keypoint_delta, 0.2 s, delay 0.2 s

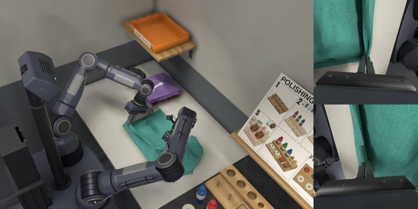R 82 1335 983, -39 88 -26, 73 47 49, 3. L -106 1360 1193, -40 88 -26, -73 -48 -48, 3. Base. Camera 1404, 2 72 70, 100 -3 0

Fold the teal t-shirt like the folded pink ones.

R521526514487489492479488486 L514513509488490492480488486
